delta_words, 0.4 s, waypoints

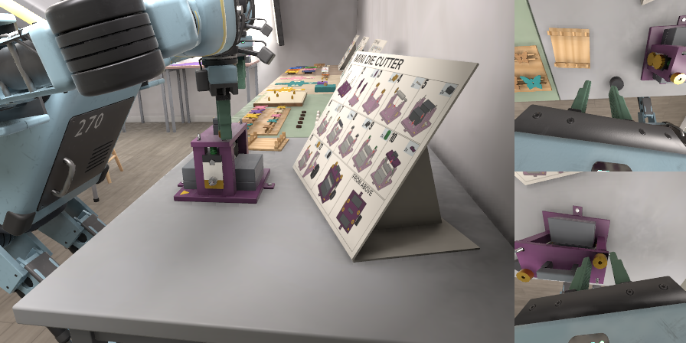R -69 169 731, 0 100 0, 18 0 -98, 34. L -57 124 1046, 0 100 0, -44 1 -90, 34. Base. Camera 311, -1 33 94, 100 4 0

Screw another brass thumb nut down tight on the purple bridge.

R down 1 ccw 30 L right 0
